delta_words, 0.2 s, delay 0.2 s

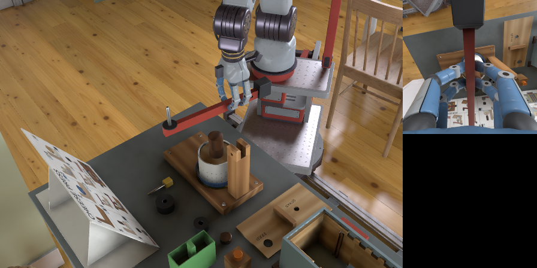R 47 810 1002, 0 100 0, 50 0 -87, 9, tips 18 -12 145, 18 13 145, -18 13 145, -18 -12 145. Base. Camera 1087, -4 68 73, 100 5 0

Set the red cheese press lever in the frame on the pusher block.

R left 6 up 3 near 18 cw 17 close 9t500528483i500459471m500460472r500539473 B500500500
